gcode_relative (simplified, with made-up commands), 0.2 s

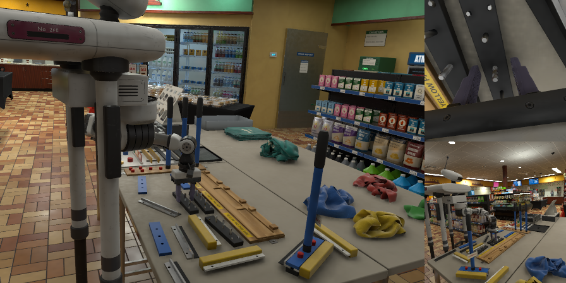R 531 158 26, -1 0 -100, -99 17 1, 47. Base. Camera -149 -934 583, 57 78 -24, 81 -58 6

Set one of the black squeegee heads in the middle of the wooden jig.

G91 G1 X-0.1 Y-0.2 Z-3.7
